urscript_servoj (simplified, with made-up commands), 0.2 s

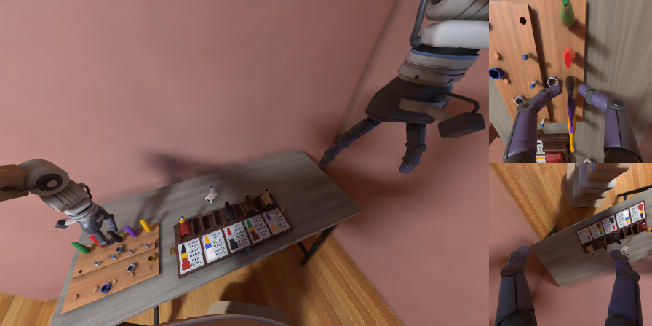R joints 151 18 -121 100 -72 54 75, 345 -192 448, 0 0 -100, 0 100 0, 126, tips 0 -74 146, 0 74 147. L joints 90 71 -122 93 -58 -2 -40, 307 509 66, 0 0 -100, 88 47 0, 24, tips 0 20 146, 0 -21 146. Torso joints 641. Base. Head 6 43. Camera 98 11 657, 73 7 -68, 10 -99 0
right: servoj([2.6389, 0.3095, -2.1197, 1.7538, -1.2526, 0.9500, 1.3130])
right: rq_move(0)
right: set_thumb([0.000, -0.074, 0.146])
right: set_index([0.000, 0.074, 0.147])
left: servoj([1.5762, 1.2312, -2.1369, 1.6183, -1.0104, -0.0270, -0.7055])
left: rq_move(206)
left: set_thumb([0.000, 0.020, 0.146])
left: set_index([0.000, -0.021, 0.146])
set_torso([0.641])
set_base([0.000, 0.000, 0.0000])
set_head([0.1018, 0.7418])

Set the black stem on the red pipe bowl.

left: servoj([1.5464, 1.2192, -2.1398, 1.6006, -0.9769, -0.0297, -0.7091])
left: rq_move(221)
left: set_thumb([0.000, 0.016, 0.146])
left: set_index([0.000, -0.017, 0.146])
set_base([0.000, 0.000, -0.0001])
